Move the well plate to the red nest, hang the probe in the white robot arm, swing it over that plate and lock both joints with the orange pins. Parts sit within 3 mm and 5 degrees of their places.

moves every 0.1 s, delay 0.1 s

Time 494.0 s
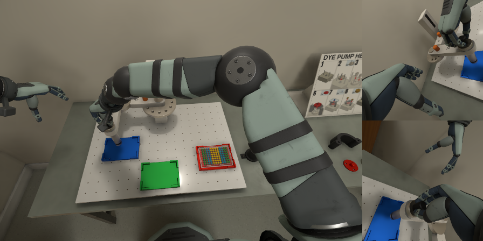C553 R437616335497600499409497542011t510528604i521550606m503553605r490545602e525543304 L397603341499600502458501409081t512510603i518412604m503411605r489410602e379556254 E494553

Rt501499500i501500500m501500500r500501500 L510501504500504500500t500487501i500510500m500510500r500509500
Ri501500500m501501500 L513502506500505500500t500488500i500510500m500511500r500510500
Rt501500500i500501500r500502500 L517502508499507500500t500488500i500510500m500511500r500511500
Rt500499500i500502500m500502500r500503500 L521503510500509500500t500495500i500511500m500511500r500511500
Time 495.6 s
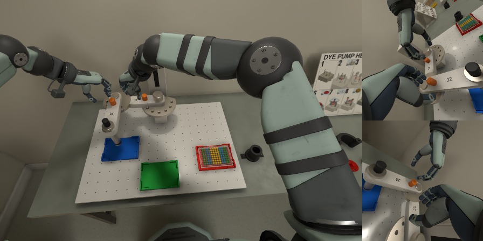C553 R459608362502600503417500555039t512514604i518565605m503565605r490565602e534542307 L429608360501600500421501439037t513485604i517436605m503436605r489435602e396552280 E494553

R507517522501501499500 L510501504500504500500
R502515515 L506501502
R500509507 L504500500500501500500
R501503501
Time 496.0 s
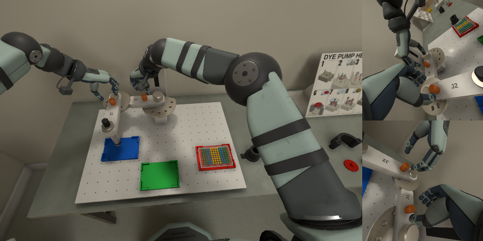C553 R462614373503600504418500557039t512514604i518565605m503565605r490565602e530549309 L433608362500600500417500445037t513485604i517436605m503436605r489435602e400552284 E494553

hold
hold
hold
hold
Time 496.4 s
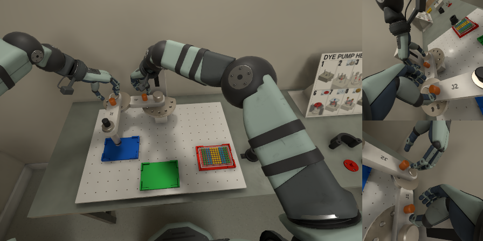C553 R462616374503600505418500557039t512514604i518565605m503565605r490565602e530551309 L434609363500600500416500445037t513485604i517436605m503436605r489435602e400552285 E494553

R501506499t500502500i500498500m500498500r500497500 L501505500501500500500t500498500i500502500m500502500r500503500
R500511500t500505500i500495500m500495500r500495500 L501510500t500495500i500504500m500505500r500505500
R500514500r500495500 L500512500i500504500r500505500
R501513499500500501500t500504500i500496500m500495500r500495500 L500513500500500501500t500496500i500504500m500505500r500505500
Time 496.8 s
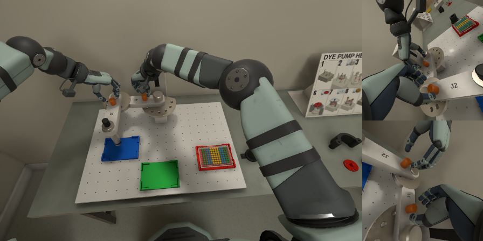C553 R462619375504600505418500557033t512516604i518562605m503562605r490562602e529552309 L434611363501600501416501445031t513483604i517438605m503439605r489439602e400553285 E494553

R502512498t500504500i500496500m500495500r500495500 L501511499t500496500i500504500m500505500r500505500
R502509499t500504500i500496500m500495500r500495500 L502508499i500504500m500505500r500505500
R502504499500500500500t500504500i500496500m500495500r500494500 L502505498t500496500i500504500m500505500r500506500
Rt500504500i500496500m500495500r500494500 Lt500496500i500504500m500505500r500506500
